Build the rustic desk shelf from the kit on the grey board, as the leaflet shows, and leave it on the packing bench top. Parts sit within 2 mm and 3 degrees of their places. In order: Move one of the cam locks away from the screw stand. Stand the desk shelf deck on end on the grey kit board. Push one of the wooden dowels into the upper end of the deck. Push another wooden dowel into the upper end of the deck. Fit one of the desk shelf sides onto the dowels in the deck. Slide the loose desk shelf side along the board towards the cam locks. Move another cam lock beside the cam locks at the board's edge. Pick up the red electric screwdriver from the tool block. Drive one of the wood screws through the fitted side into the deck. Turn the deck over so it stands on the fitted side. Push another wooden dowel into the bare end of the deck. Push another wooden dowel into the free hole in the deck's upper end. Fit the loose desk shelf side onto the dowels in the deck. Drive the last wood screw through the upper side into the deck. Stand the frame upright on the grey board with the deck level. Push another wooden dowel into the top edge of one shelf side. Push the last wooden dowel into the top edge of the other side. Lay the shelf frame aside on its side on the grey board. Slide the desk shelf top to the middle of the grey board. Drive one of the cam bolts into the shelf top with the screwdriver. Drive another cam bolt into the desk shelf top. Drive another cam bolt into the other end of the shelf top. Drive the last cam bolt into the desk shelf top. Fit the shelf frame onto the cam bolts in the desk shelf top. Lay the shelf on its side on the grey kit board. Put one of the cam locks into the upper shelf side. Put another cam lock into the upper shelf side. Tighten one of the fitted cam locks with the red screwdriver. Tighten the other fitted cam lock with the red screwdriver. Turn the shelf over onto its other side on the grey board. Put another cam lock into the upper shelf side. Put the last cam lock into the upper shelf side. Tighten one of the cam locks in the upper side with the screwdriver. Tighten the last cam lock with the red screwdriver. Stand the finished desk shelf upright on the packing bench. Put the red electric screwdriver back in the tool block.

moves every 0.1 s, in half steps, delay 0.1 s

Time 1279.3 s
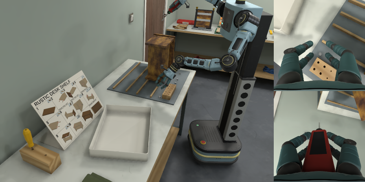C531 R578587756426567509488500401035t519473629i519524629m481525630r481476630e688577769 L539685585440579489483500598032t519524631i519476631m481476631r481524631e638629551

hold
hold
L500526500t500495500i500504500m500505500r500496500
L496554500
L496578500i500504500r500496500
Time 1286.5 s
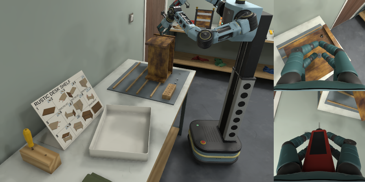C531 R578587756426567509488500401035t519473629i519524629m481525630r481476630e688577769 L544613670468578554583495556000t519505631i519492630m481487630r481514631e603600582

L471500566
L482500538
hold
hold
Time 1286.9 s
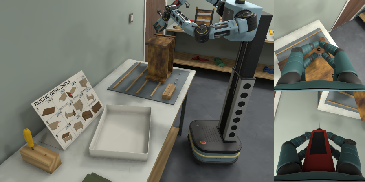C531 R578587756426567509488500401035t519473629i519524629m481525630r481476630e688577769 L540614679467577555583495556000t519505631i519492630m481487630r481514631e603596591

hold
hold
hold
hold
L498504504
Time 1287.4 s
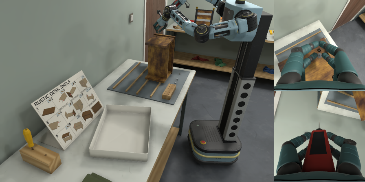C531 R578587756426567509488500401035t519473629i519524629m481525630r481476630e688577769 L540614679467577555582495556000t519505631i519492630m481487630r481514631e603596591

L492510510
L486520516
L484528518
L490530512
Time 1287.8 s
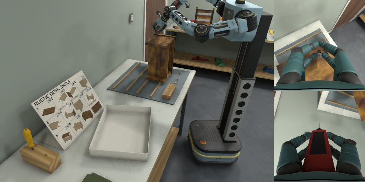C531 R578587756426567509488500401035t519473629i519524629m481525630r481476630e688577769 L538616681467577555582495556000t519505631i519492630m481487630r481514631e603596595

L498524506
L502516500
L504510498
L504508498
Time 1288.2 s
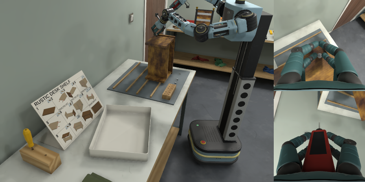C531 R578587756426567509488500401035t519473629i519524629m481525630r481476630e688577769 L537620683467577555582495556000t519505631i519492630m481487630r481514631e603597596

L504506498
L504504498
L504504496
L504502496
